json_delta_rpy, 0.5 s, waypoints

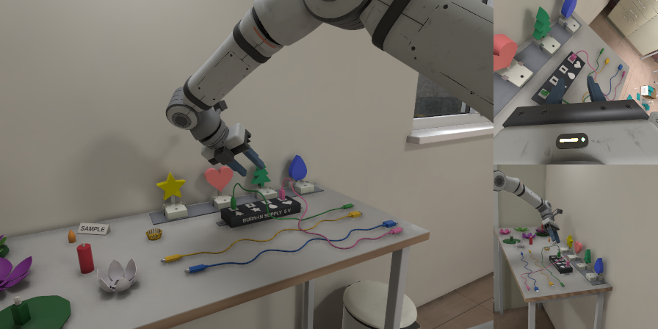R 655 212 145, 21 -69 -69, -62 -64 44, 44. Camera -40 432 339, 93 -28 -25, -29 -96 -2

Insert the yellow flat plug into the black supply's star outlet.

{"arm": {"position": {"x": -21.3, "y": -80.9, "z": 2.3}, "rotation": {"roll": -4.2, "pitch": 25.0, "yaw": 22.1}}}
